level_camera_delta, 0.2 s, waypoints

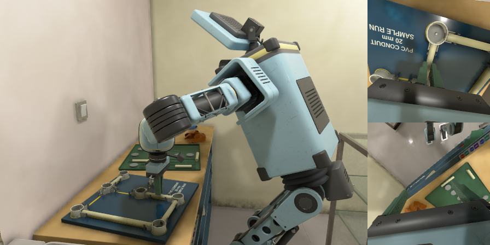R 223 243 1379, 0 100 0, -58 0 -82, 110. L -100 475 905, 0 100 -1, -31 -1 -95, 9. Base. Camera 1249, 0 23 97, 100 2 0

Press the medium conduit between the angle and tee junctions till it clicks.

R500500500 L500500500500500500499 B500500500
